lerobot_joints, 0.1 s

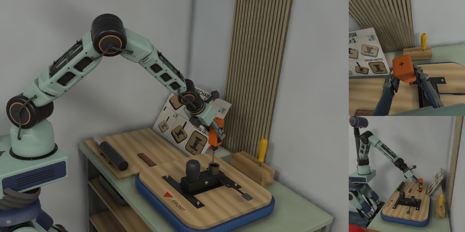R joints 57 41 39 102 3 8 -41, 661 -217 943, 68 6 -73, 8 -100 0, 41. Torso joints 326. Base. Camera -390 -1142 1563, 62 69 -37, 76 -65 6
{"j1.pos": 56.9, "j2.pos": 41.3, "j3.pos": 39.1, "j4.pos": 101.6, "j5.pos": 3.3, "j6.pos": 8.1, "j7.pos": -41.2, "grip.pos": 30, "t1.pos": 326.0, "forward.pos": 0.0, "left.pos": 0.0, "turn_left.pos": 0.0}

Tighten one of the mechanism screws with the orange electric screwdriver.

{"j1.pos": 56.3, "j2.pos": 41.8, "j3.pos": 38.4, "j4.pos": 101.4, "j5.pos": 3.2, "j6.pos": 8.3, "j7.pos": -41.1, "grip.pos": 23, "t1.pos": 325.6, "forward.pos": 0.1, "left.pos": 0.0, "turn_left.pos": 0.0}
